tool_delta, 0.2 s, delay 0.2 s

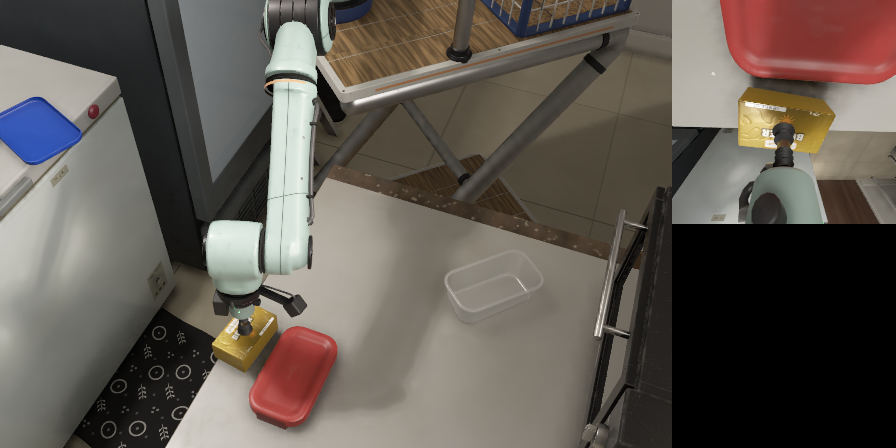R -149 981 626, -2 100 -3, -9 -3 -100, 0. Camera 1021, 0 76 66, 100 0 0

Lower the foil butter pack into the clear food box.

R514498435500499504500
